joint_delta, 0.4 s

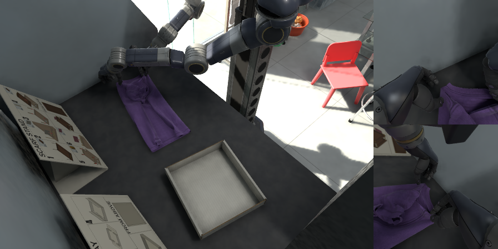R joints -47 -33 25 127 -23 -80 91, 336 -257 796, 23 14 -96, 53 -85 1, 0, tips 15 39 125, 21 51 126, 4 51 126, -13 47 122, -28 49 109. L joints -49 59 11 28 15 -58 -41, 466 -299 805, -3 0 -100, -22 98 0, 36, tips 15 -21 124, 21 -72 125, 4 -73 125, -13 -73 122, -28 -75 109. Torso joints 559. Base. Camera 772 646 1738, -34 -47 -82, -77 64 -4

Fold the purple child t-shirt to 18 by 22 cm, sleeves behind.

R500501501499502501498500t502519492i499490496m500495498r500501500l500501500 L499496501495502508498501t500500500i500500500m500500500r500500500l500500500 B500500500
